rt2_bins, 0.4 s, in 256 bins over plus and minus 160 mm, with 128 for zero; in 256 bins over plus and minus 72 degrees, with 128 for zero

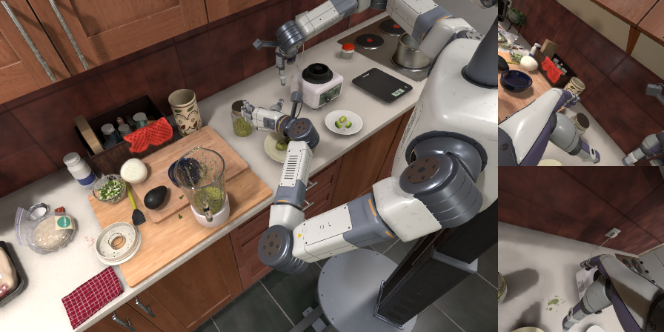R 587 -295 219, 0 0 -100, 49 -87 0, 96, tips 15 -12 123, 24 105 124, 6 107 125, -10 40 66, -22 39 60. L 558 -79 247, 48 -84 -26, -87 -49 0, 96, tips 15 12 123, 21 -106 124, 4 -106 125, -13 -107 122, -28 -104 102. Base. Camera 187 625 882, 35 -54 -77, -88 -47 -7

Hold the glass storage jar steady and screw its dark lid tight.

1 128 128 128 128 128 128 1 128 128 128 128 128 128 128 128 128 128 128 128 128 128 128 128 128 128 128 128 128 0 128 128 128 128 128 128 128 128 128 128 128 128 128 128 128 128 128 128
